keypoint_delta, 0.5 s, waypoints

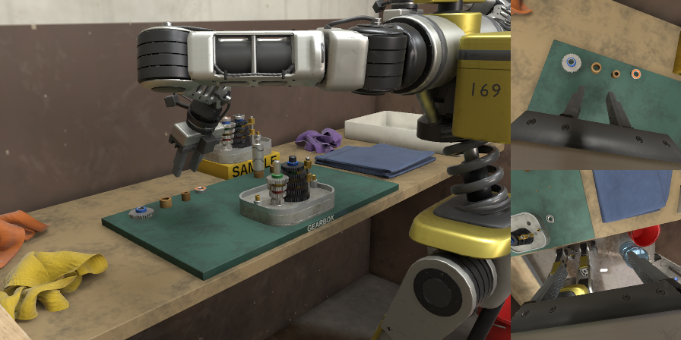R 363 89 1241, 0 100 0, 72 0 70, 110. L -168 300 1052, -37 87 33, 66 0 75, 40. Base. Camera 1228, -1 28 96, 100 3 0

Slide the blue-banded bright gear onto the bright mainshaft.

R500500500 L387550493507500503501500509 B500500500
